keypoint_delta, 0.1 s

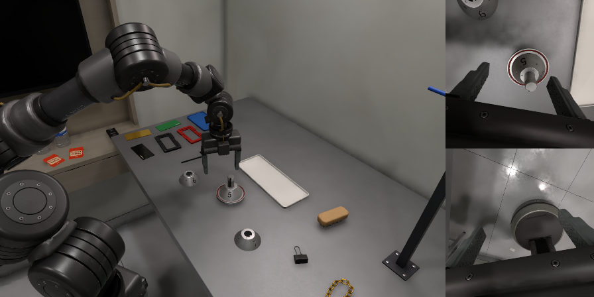R -157 490 195, 0 100 0, -40 0 -92, 110. L -6 569 729, 1 100 0, 98 -1 21, 88. Camera 674, 0 56 83, 100 0 0

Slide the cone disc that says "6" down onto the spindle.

R500500500500500501500500501 L448495530500501491497500511
